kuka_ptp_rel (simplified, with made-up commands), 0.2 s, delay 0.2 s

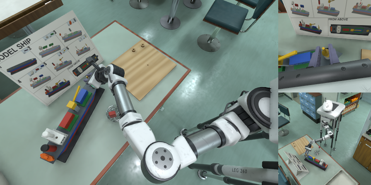R joints -52 100 100 101 130 52 -72, 921 24 999, 77 3 -64, 3 -100 0, 22. Torso joints 672. Base. Camera 556 268 1625, 13 -40 -91, -92 -38 3

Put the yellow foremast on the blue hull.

PTP_REL {A1 -1.30, A2 1.64, A3 -1.40, A4 2.18, A5 -1.63, A6 1.03, A7 -0.02}
GRIP(59.5)
